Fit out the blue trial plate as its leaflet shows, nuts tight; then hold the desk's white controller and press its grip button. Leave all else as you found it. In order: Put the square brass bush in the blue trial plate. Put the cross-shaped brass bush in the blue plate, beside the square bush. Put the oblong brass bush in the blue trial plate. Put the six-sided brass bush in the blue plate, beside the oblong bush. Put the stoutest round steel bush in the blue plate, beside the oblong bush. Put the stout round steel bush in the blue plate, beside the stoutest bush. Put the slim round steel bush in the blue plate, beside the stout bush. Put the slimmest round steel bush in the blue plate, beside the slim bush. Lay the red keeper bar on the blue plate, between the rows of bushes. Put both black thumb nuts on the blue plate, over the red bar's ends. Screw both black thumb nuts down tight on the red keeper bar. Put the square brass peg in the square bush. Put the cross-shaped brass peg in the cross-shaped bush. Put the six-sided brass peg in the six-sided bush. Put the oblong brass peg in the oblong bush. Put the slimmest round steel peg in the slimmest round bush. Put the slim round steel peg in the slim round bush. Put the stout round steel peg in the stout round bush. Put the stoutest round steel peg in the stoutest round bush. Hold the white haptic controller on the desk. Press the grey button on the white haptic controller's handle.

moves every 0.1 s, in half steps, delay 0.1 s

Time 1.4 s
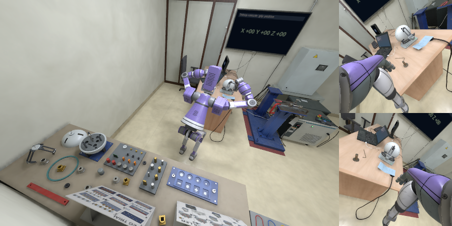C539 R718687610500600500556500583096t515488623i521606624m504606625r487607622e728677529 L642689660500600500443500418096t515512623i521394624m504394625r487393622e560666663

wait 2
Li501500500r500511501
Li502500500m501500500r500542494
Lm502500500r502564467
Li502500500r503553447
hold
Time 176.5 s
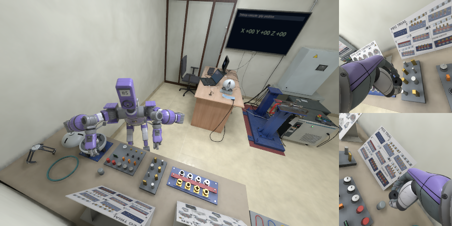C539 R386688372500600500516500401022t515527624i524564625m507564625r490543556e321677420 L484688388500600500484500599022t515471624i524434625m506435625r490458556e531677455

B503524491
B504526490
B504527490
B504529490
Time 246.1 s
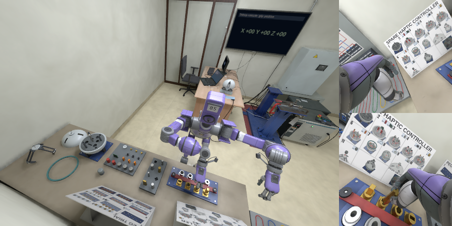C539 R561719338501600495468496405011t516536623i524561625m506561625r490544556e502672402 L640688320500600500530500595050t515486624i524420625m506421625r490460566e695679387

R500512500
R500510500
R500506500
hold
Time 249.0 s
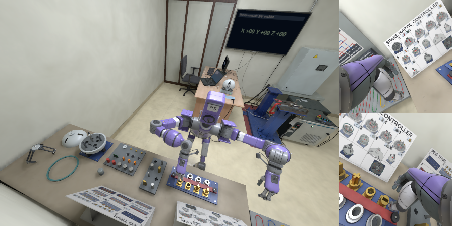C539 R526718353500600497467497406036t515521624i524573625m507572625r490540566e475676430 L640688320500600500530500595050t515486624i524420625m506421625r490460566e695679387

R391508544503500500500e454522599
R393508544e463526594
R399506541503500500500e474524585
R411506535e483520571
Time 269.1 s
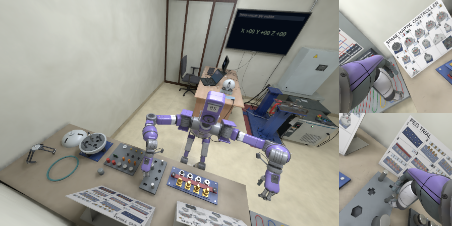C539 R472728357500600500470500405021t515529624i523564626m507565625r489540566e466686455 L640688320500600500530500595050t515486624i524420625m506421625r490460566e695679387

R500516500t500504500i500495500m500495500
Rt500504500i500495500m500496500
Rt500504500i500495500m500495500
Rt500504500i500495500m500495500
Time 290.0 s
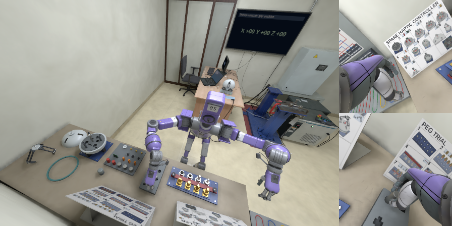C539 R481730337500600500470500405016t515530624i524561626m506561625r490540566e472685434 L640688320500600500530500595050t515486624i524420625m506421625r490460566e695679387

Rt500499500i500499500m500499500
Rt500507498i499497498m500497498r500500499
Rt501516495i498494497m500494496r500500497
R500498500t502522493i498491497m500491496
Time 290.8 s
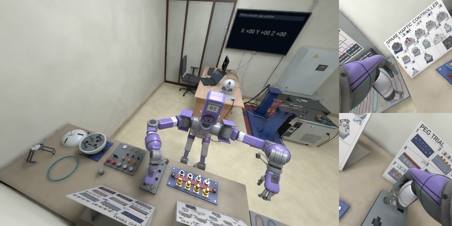C539 R482725337500600500470500405012t516533623i523559625m506559625r490540561e472684434 L640688320500600500530500595050t515486624i524420625m506421625r490460566e695679387

R502448501r500500497
R500434500e507470498
R504430501r500501497
R510428503
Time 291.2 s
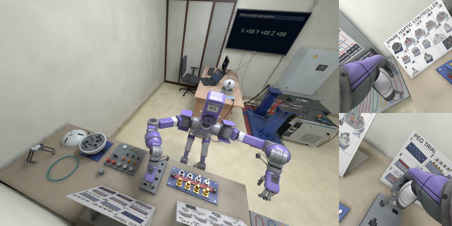C539 R482714338500600500470500405012t515533623i523559625m506559625r490541558e473679433 L640688320500600500530500595050t515486624i524420625m506421625r490460566e695679387

R521450507
R526476509t501518494r500501499
R521496507
hold
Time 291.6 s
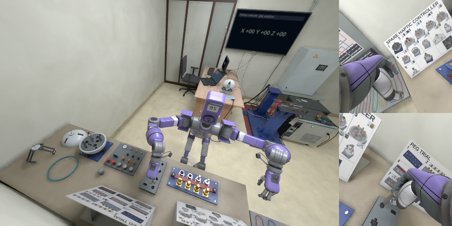C539 R486708339500600500470500405012t515532624i523559625m506559625r490542556e474677433 L640688320500600500530500595050t515486624i524420625m506421625r490460566e695679387

hold
R513488503
R531480510
R558480517
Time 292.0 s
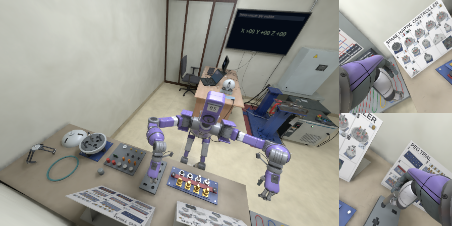C539 R490705340500600500470500405012t515532624i523559625m506559625r490542556e474676433 L640688320500600500530500595050t515486624i524420625m506421625r490460566e695679387

R579488524499500502500e504482501
R594492528
R599490530498500499500
R602490530498500499500
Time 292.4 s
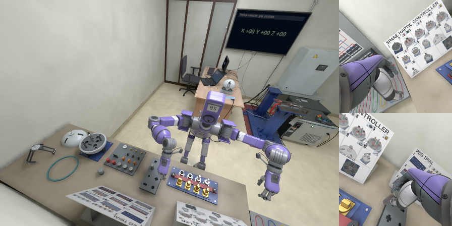C539 R507704345499600499470499405012t515532624i523559625m506559625r490542556e475672432 L640688320500600500530500595050t515486624i524420625m506421625r490460566e695679387

R604490532e519478477
R604492532e526470472
R601492532500500500500e531468469
R604492532
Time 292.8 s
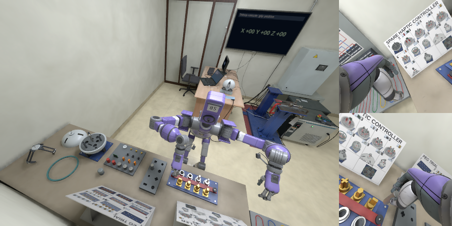C539 R528702351499600498469497405012t515532624i523559625m506559625r490542556e480667427 L640688320500600500530500595050t515486624i524420625m506421625r490460566e695679387

R599496530500500500500
R594514528
R585534526497500500500
R556550518e527504468
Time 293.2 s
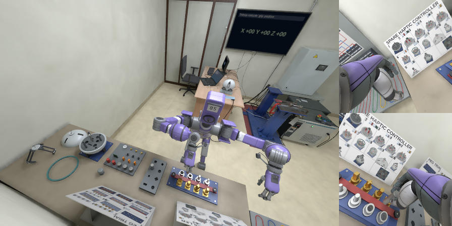C539 R549706358499600496469496405012t515532624i523559625m506559625r490542556e488664418 L640688320500600500530500595050t515486624i524420625m506421625r490460566e695679387

R531558510e512512479
R510554503
R504542501
R500522500
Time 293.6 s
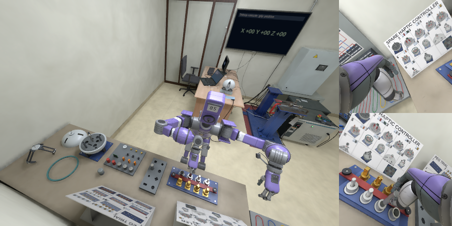C539 R551715358499600496469496405012t515532624i523559625m506559625r490542556e490667414 L640688320500600500530500595050t515486624i524420625m506421625r490460566e695679387

hold
hold
hold
R500504500503500497500
R500510500
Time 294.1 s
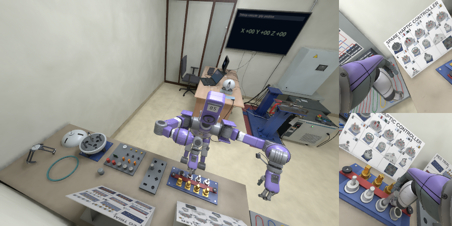C539 R551717358500600497469497405012t515532624i523559625m506559625r490542556e489668414 L640688320500600500530500595050t515486624i524420625m506421625r490460566e695679387

R499512502
R499512502
R500510500
R500510500
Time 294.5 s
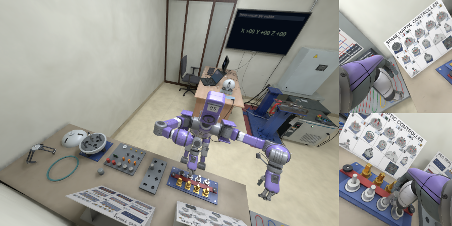C539 R551720358500600497469497405012t515532624i523559625m506559625r490542556e489669414 L640688320500600500530500595050t515486624i524420625m506421625r490460566e695679387

hold
R500502500
hold
hold
R500514500
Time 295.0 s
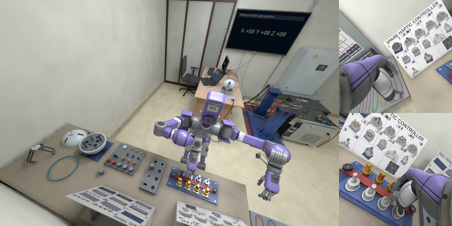C539 R551721358500600497469497405012t515532624i523559625m506559625r490542556e489670414 L640688320500600500530500595050t515486624i524420625m506421625r490460566e695679387

R500528500
R502536501
R500532500t501514495i499492497m500493497r500501500
R500520500t500505499i500497499m500498499e503504497
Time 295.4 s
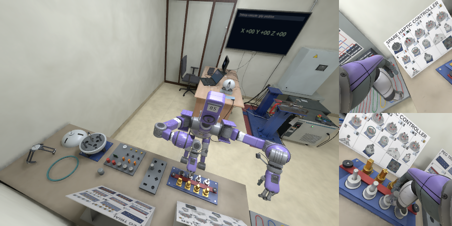C539 R551727358500600497469497405012t515532624i523559625m506559625r490542556e488673413 L640688320500600500530500595050t515486624i524420625m506421625r490460566e695679387

R499510502501502498500t500499500i500501500m500501500r500499500
Rt500499500i499501500m500501500r500499500
Rt500498500i499502500m500502500
Rt500498500i500502500m500502500
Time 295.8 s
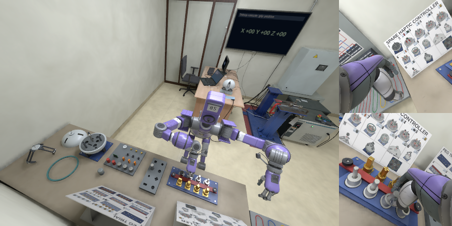C539 R551728358501600498468498405017t515530624i523562626m506562625r490542556e488673413 L640688320500600500530500595050t515486624i524420625m506421625r490460566e695679387

Rt500494500i500507500m500506500r500500501
Ri500509500m500507500r500499505
R500490500i500506500
R500468500r500499506
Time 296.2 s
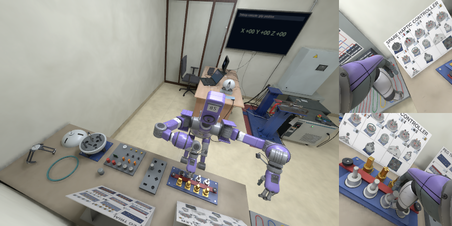C539 R551727358501600498469498405029t515525624i523570626m506568625r490541560e488673413 L640688320500600500530500595050t515486624i524420625m506421625r490460566e695679387

R497448500t500496501i500503500m500504500r500499505
R489438501t500494501i500505500m500506500
R468446504r500500503
R436470512502500501500t500497500e458494554
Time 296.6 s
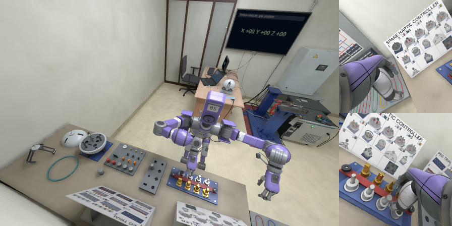C539 R548716359501600498469498405039t515520625i523574626m506574625r490540565e487669416 L640688320500600500530500595050t515486624i524420625m506421625r490460566e695679387

R406490516e440510575
R391504519e436524587
R387508521e439534592
R387510521502498501500e448534594
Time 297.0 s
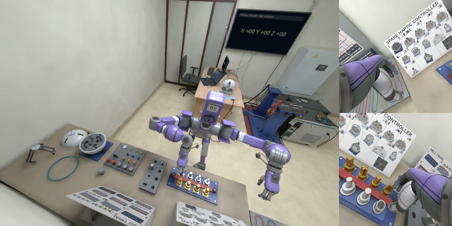C539 R528716363500600498469498405041t515519625i523575626m506575625r490540566e475673433 L640688320500600500530500595050t515486624i524420625m506421625r490460566e695679387

R384510521
R385508519
R384508521
R384510521503500500500
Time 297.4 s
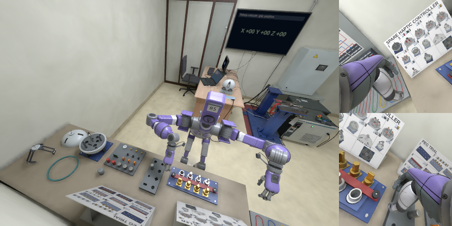C539 R504718367500600499470499405041t515519625i523575626m506575625r490540566e467681452 L640688320500600500530500595050t515486624i524420625m506421625r490460566e695679386

R385510519
R392510517e494516560
R406508516
R430504512
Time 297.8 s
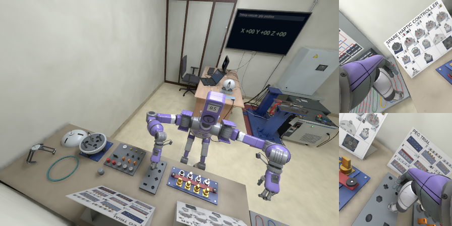C539 R482719371501600500470500405041t515519625i523575626m506575625r490540566e465685465 L640688320500600500530500595050t515486624i524420625m506421625r490460566e695679387

R457504508
R479502503
hold
hold
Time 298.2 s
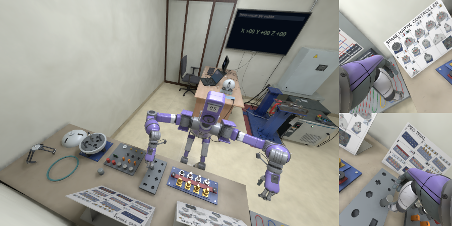C539 R476720372500600500470500405041t515519625i523575626m506575625r490540566e465686467 L640688320500600500530500595050t515486624i524420625m506421625r490460566e695679387

hold
R503514500t500502500i500498500m500498500
R504528501
R503536503502500501500
R500534503t500503500i500497500m500497500
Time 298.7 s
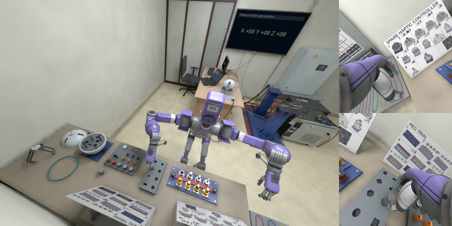C539 R477725372500600500470500405038t515521625i523573626m506573625r490540566e465687467 L640688320500600500530500595050t515486624i524420625m506421625r490460566e695679387

R500532500t500508500i500492500m500492500
R500528500t500512500i500487500m500488500
R500516500t500512500i500489500m500488500
Rt501505499i500497499m500497499r500500499
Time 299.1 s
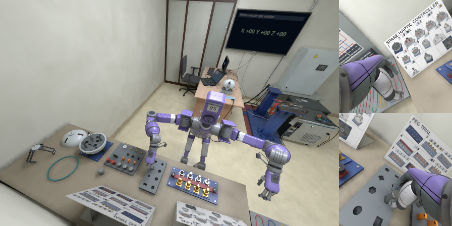C539 R477730372500600500470500405020t515529625i524563626m506564626r490540566e465688468 L640688320500600500530500595050t515486624i524420625m506421625r490460566e695679387

R500502500t501511496i499496498m500497497r500500497
Rt502519492i499493496m499493495
Rt502519493i499491497r500500497
Rt502519494i498489497m499489497r500500497
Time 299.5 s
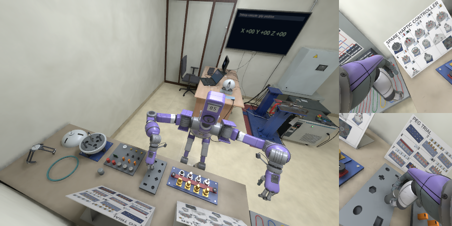C539 R477730372500600501470501405017t515532623i524564625m506564624r490540563e465689468 L640688320500600500530500595050t515486624i524420625m506421625r490460566e695679387

Ri498489497m500490497
Rr500500497
R500498500r500500497
R500486500
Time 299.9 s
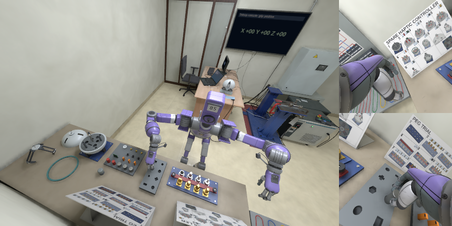C539 R477730372500600501470500405017t515531624i524563625m506563625r490540559e465689468 L640688320500600500530500595050t515486624i524420625m506421625r490460566e695679387

R500472500r500501497
R500460500
R502456501
R500444500r500501499
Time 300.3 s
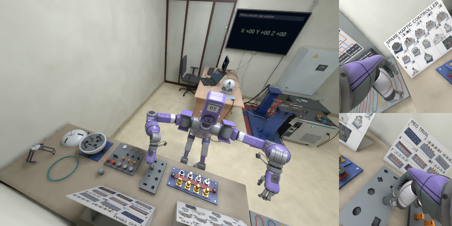C539 R477724372500600501470500405017t515531624i524563625m506563625r490541557e465687467 L640688320500600500530500595050t515486624i524420625m506421625r490460566e695679387

R501434498
R507426498
R514432499e503476484
R521452497e503478484
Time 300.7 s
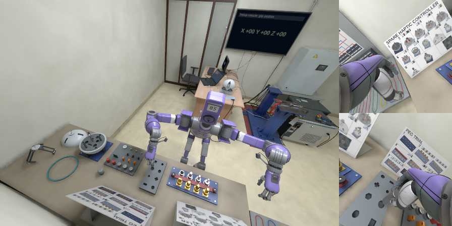C539 R478710372500600500470500405017t515531624i524563625m506563625r490542556e466683464 L640688320500600500530500595050t515486624i524420625m506421625r490460566e695679387

R527480496
R521494497
hold
hold
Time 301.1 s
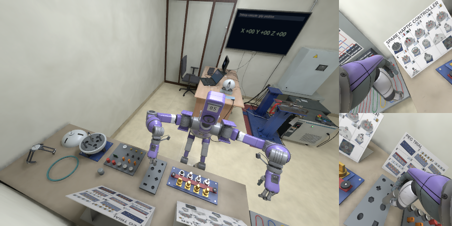C539 R482708371500600501470501405017t515531624i524563625m506563625r490542556e466682463 L640688320500600500530500595050t515486624i524420625m506421625r490460566e695679387

hold
R520498498
R544498495
R571498489
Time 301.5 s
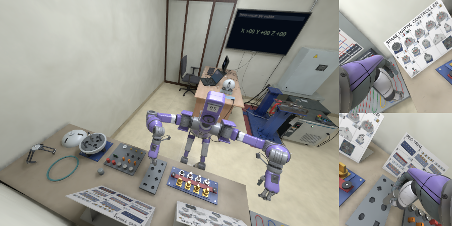C539 R486708371500600501470501405017t515531624i524563625m506563625r490542556e466681461 L640688320500600500530500595050t515486624i524420625m506421625r490460566e695679387

R587498486
R601500485498500499500
R605500486
R608500486e522466433
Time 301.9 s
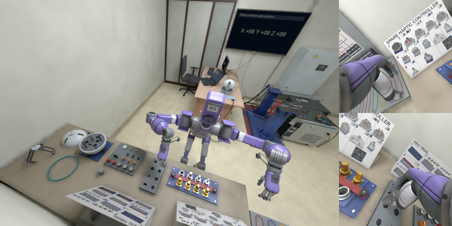C539 R508708368500600500469500405017t515531624i524563625m506563625r490542556e468678451 L640688320500600500530500595050t515486624i524420625m506421625r490460566e695679387

R606498484
R605498486
R604502485
R588518487
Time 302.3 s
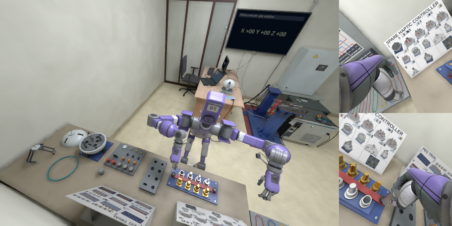C539 R527708365500600500469500405017t515531624i524563625m506563625r490542556e475671435 L640688320500600500530500595050t515486624i524420625m506421625r490460566e695679387

R563532490e525496451
R532540496e515502473
R513536500
R502522501
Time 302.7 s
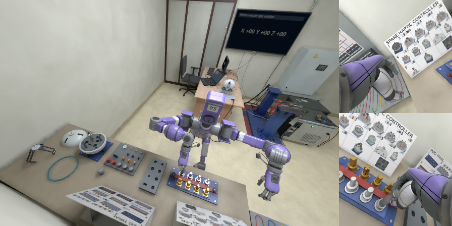C539 R535715363500600500470500405017t515531624i524563625m506563625r490542556e478671428 L640688320500600500530500595050t515486624i524420625m506421625r490460566e695679387

R499508502
Rt501519494m500490496r500501500
hold
R500500500
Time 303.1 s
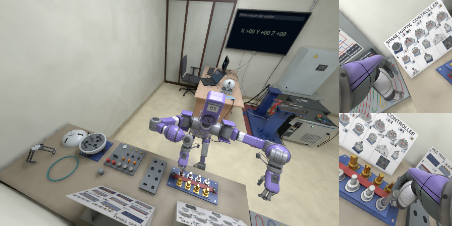C539 R535717364500600500470500405017t515531624i524563625m506563625r490543556e478672428 L640688320500600500530500595050t515486624i524420625m506421625r490460566e695679387

R500506500
R500512500
R500514500
R500514500
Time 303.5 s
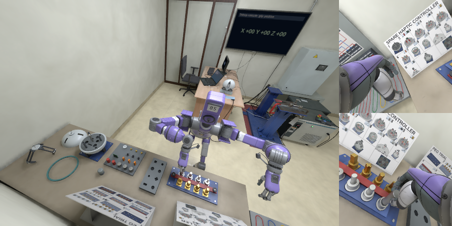C539 R535719363500600500469500405017t515531624i524563625m506563625r490543556e478673427 L640688320500600500530500595050t515486624i524420625m506421625r490460566e695679387

R500512500
R500510500
R500506500
hold
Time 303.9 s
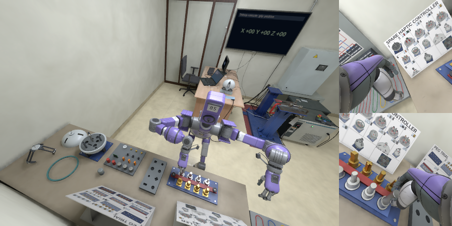C539 R535721363500600500470500405017t515531624i524563625m506563625r490543556e477674427 L640688320500600500530500595050t515486624i524420625m506421625r490460566e695679387

hold
hold
R500514500
R500528500
R500536500
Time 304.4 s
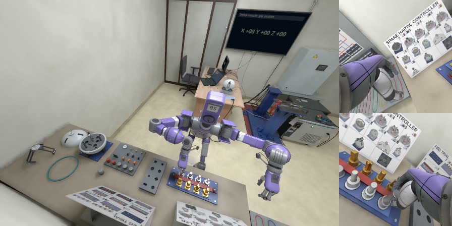C539 R535724363500600500470500405017t515531624i524563625m506563625r490543556e477676427 L640688320500600500530500595050t515486624i524420625m506421625r490460566e695679387

R500534500t501514496i498492498m500493497
R500520500500502500500t500505499i499497499m500497499
R500508500t500499500i500501500m500501500
R499502502500502500500t500499500m500502500
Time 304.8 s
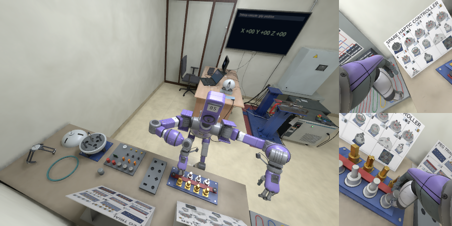C539 R535728363501600500469500405019t514530624i524563625m506564625r490543556e477678426 L640688320500600500530500595050t515486624i524420625m506421625r490460566e695679387

Rt500499500i500502500m500502500
Rt500498500i500502500m500503500
Rt500494500i500506500m500505500r500499501
Rt500493500i500508500m500506500r500499505
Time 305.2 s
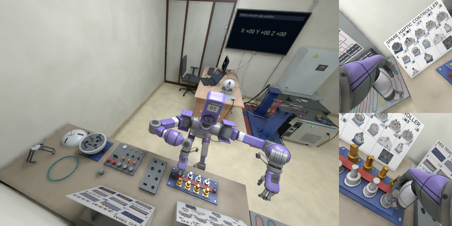C539 R535729363500600500468500405025t514527624i524567625m506568625r490543556e477678426 L640688320500600500530500595050t515486624i524420625m506421625r490460566e695679387

R500498500i500506500r500497507 L499500502t500502500i500499500m500498500
R500482500i500502500r500498507e503484503 L485500506t500507500i500493500m500493500
R500460500r500499505 L467500509t500513500i500488500m500487500
R497442500t501500500r500500503 L442500517t500517500i500484500m500484500
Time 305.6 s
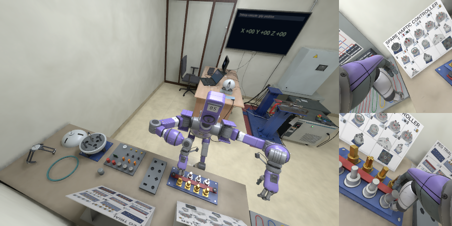C539 R535725363500600500468500405036t514522624i524572625m506572625r490540564e477676427 L637688321500600500530500595062t515492624i524414625m506414625r490460566e694679386

R493432499 L423500524t501517500i499486500m500482500
R476426498r500500501 L412500528t501513499i500487499m500487500e466476472
R456424497 L405500530i500493500e459472468
R436420496 L408500530i500496500e454472467
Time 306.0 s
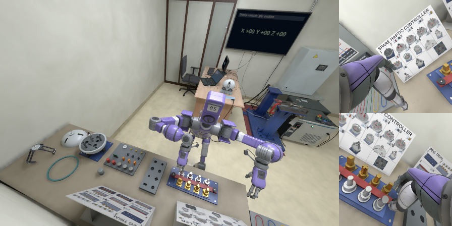C539 R530711363500600500468500405035t515522624i524572625m506572625r490540566e476671431 L620688326500600500530500595096t515509624i524397625m506397625r490460566e687675380

R424416494500498500500e481502539 L415500528
R423420493e486500533 L434500520
R427428494e491496526 L452500514
R441438496 L474500507
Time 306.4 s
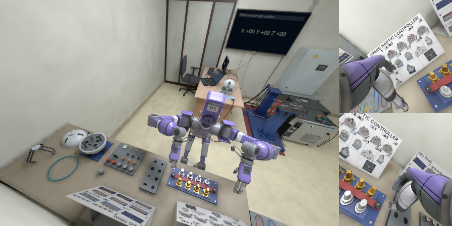C539 R515694362501600500469500405035t515522624i524572625m506572625r490540566e473670438 L606688331500600500530500595096t515510623i524397625m506396625r490460566e679671375

R459456497 L490500502
R478476498
hold
hold
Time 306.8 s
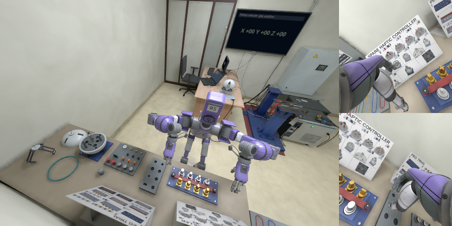C539 R509688362501600500469500405035t515522624i524572625m506572625r490540566e473669440 L604688331500600500530500595096t515510623i524397625m506396625r490460566e679671374

R500500500
hold
Lt500503499i500495498m500499499
Lt500510496i499487494m500492497r500499511
Lt500518490i498479488m499487493r498482537
Lt501522486i498477485m498479487r497439547
Lt498517487i498482487m498485489r496421531
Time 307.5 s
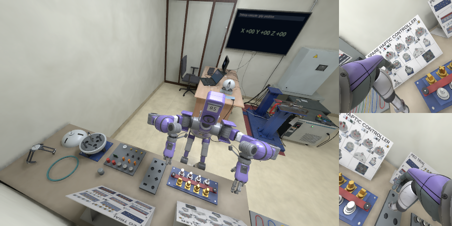C539 R509688362500600500469500405035t515522624i524572625m506572625r490540566e473669440 L604688331500600500530500595096t516523618i522385620m506387621r489455590e679671374

Lt499509491i499490490m499489491r500426502
Lt499503496i500495494m499493494r501460489
hold
Lm500497498r500495497
